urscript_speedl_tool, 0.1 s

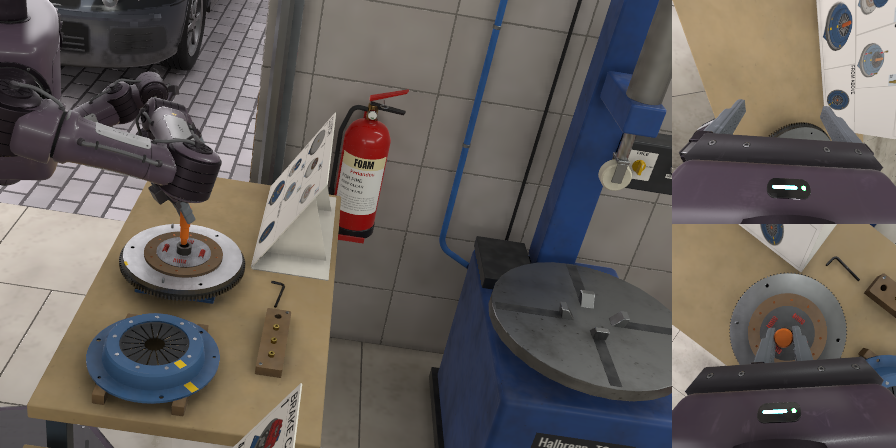R -199 951 1555, 34 90 28, 63 0 -78, 23. L -242 929 1784, 37 90 21, 91 -30 -29, 110. Base. Camera 1119, 8 51 86, 99 -15 0

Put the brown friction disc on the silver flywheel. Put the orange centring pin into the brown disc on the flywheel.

speedl(in_tool([-0.036, 0.000, 0.069, 0.00, 0.00, 0.00]), a=5) # right
rq_move(227) # right
speedl(in_tool([0.000, 0.000, 0.000, 0.00, 0.00, 0.00]), a=5) # left
rq_move(0) # left
set_base([0.000, 0.000, 0.00])
